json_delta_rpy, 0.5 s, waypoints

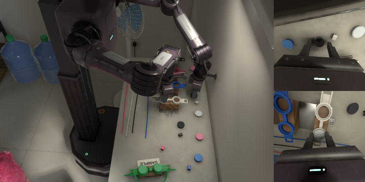R 403 -96 86, 0 0 -100, 36 -93 0, 35. L 562 10 31, 0 0 -100, -15 -99 0, 50. Base. Camera 425 -903 1057, -13 64 -76, 98 19 -1

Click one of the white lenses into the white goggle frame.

{"right": {"position": {"x": 0.0, "y": 0.8, "z": 1.1}, "rotation": {"roll": 0.1, "pitch": 0.0, "yaw": 0.0}, "grip": 0.23}, "left": {"position": {"x": -0.8, "y": 0.0, "z": -12.7}}}
